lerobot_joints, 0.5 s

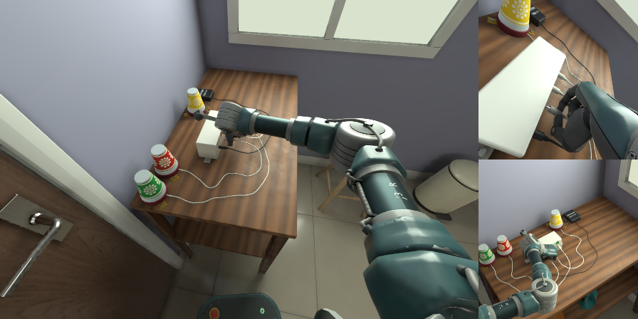R joints 76 20 -92 79 -136 73 -94, 650 -5 32, -4 5 -100, 96 -28 -5, 0, tips 17 38 105, 19 57 107, 7 45 62, -10 42 56, -22 42 51. Torso joints 671. Camera 130 -6 585, 62 -3 -79, -5 -100 0
{"j1.pos": 75.7, "j2.pos": 19.8, "j3.pos": -92.2, "j4.pos": 78.8, "j5.pos": -136.3, "j6.pos": 73.0, "j7.pos": -94.4, "grip.pos": 0, "thumb_x.pos": 17.3, "thumb_y.pos": 37.8, "thumb_z.pos": 104.8, "index_x.pos": 18.8, "index_y.pos": 57.2, "index_z.pos": 107.5, "middle_x.pos": 6.6, "middle_y.pos": 44.6, "middle_z.pos": 62.4, "ring_x.pos": -10.4, "ring_y.pos": 42.1, "ring_z.pos": 56.2, "little_x.pos": -22.0, "little_y.pos": 42.2, "little_z.pos": 50.7, "t1.pos": 670.6}

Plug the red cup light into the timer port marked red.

{"j1.pos": 75.8, "j2.pos": 16.6, "j3.pos": -92.1, "j4.pos": 76.0, "j5.pos": -136.3, "j6.pos": 74.6, "j7.pos": -92.4, "grip.pos": 0, "thumb_x.pos": 21.6, "thumb_y.pos": 62.8, "thumb_z.pos": 86.6, "index_x.pos": 24.8, "index_y.pos": 31.2, "index_z.pos": 85.5, "middle_x.pos": 6.6, "middle_y.pos": 44.7, "middle_z.pos": 62.4, "ring_x.pos": -10.6, "ring_y.pos": 42.3, "ring_z.pos": 56.1, "little_x.pos": -21.6, "little_y.pos": 42.2, "little_z.pos": 50.5, "t1.pos": 670.6}
